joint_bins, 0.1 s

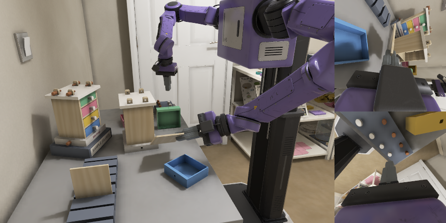R joints 106 45 55 125 63 89 -11, 365 -178 118, -8 -15 -98, 88 -48 0, 0. L joints 62 90 55 130 -85 50 -6, 395 280 85, 89 -31 -33, 6 -64 76, 4. Torso joints 790. Base. Camera 520 936 428, -12 -92 -36, -99 14 -3

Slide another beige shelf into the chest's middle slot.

128 128 128 128 128 128 128 0 123 121 123 130 116 142 135 0 128 128 128 128
